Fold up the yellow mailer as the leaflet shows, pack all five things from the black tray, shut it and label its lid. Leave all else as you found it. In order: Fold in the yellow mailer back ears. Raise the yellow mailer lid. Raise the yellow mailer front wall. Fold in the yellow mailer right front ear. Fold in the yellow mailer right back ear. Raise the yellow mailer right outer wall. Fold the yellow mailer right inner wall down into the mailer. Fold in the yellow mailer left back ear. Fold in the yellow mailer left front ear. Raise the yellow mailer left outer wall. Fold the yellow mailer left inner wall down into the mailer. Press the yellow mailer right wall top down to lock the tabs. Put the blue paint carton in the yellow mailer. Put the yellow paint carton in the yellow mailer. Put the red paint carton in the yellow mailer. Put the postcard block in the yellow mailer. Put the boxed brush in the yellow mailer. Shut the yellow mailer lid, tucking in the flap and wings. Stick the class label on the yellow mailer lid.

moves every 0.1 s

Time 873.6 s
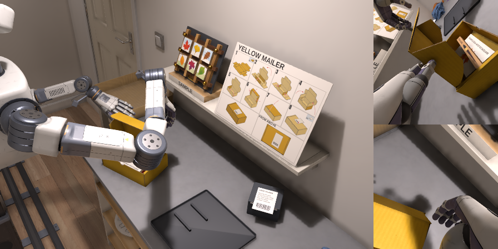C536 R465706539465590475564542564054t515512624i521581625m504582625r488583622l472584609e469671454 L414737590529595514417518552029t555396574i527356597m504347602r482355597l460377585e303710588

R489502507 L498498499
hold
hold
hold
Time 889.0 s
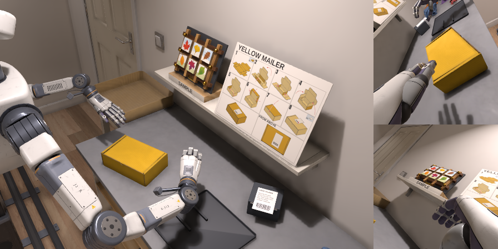C536 R499733508510557582506418556054t515513624i521582625m504581625r488581622l472583610e441701401 L401742590508600495414509550029t555396575i527356597m504347602r482355597l460377585e298707595

Re503510492 Le502514506
Re503511492 Le502515506
Re504511492 Le503516507
Re504511492 Le503516507
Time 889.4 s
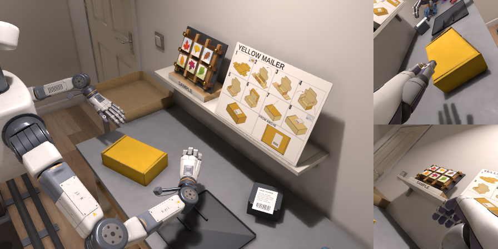C536 R499733508510557582506418556054t515513624i521582625m504581625r488581622l472583610e443705398 L401742590508600495414509550029t555396575i527356597m504347602r482355597l460377585e299712597

Re504510493 Le504516507
Re503510494 Le504515506
R500500500e503509495 Le503513505
Re502508496 L500500500e503511505
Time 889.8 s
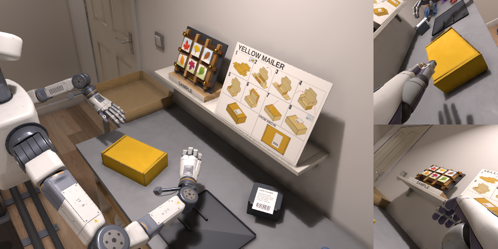C536 R499733508509557582506418556054t515513624i521582625m504581625r488581622l472583610e444709396 L401741590508600495414509550029t555396575i527356597m504347602r482355597l460377585e300718599

Re502506497 Le503509504
R500501500 L500501500
Re501503499 Le501504501
hold
